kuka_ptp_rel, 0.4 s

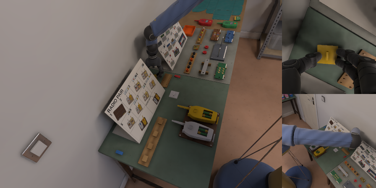R joints 78 49 -114 73 -53 1 -78, 809 -520 24, 4 1 -100, -97 -25 -4, 35, tips 0 -30 177, 15 28 178, -15 27 178. Torso joints 894. Base. Camera 541 371 979, 26 -57 -78, -96 -24 -15

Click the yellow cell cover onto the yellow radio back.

PTP_REL {A1 0.89, A2 0.61, A3 0.24, A4 1.16, A5 -0.95, A6 -0.20, A7 0.31}
GRIP(18.0)
SET_thumb({thumb_x 0.0, thumb_y 3.2, thumb_z -0.6})
SET_index({index_x 0.0, index_y -2.9, index_z -0.9})
SET_middle({middle_x 0.0, middle_y -1.4, middle_z -0.9})
